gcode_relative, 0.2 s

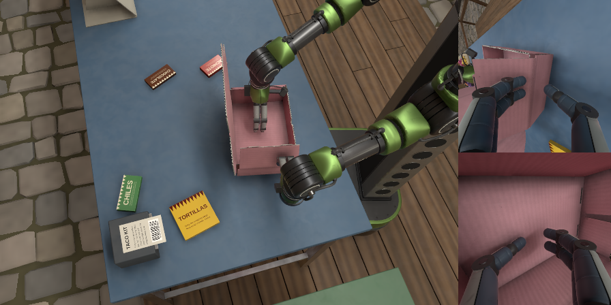R 441 69 29, -2 51 -86, -4 86 51, 28, tips 0 -22 145, 12 22 147, -12 22 146. L 380 262 102, 4 -68 -74, -5 73 -68, 28, tips 0 24 145, 12 -22 146, -12 -21 146. Base. Camera 532 677 1105, 0 -43 -90, -100 -1 0

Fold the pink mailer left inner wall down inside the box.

T1 G91 G1 X0.0 Y0.0 Z0.0 A0.0 B0.0 C0.0 S55.5
T2 G91 G1 X1.3 Y-18.4 Z-5.0 A5.2 B0.5 C0.0 S28.7
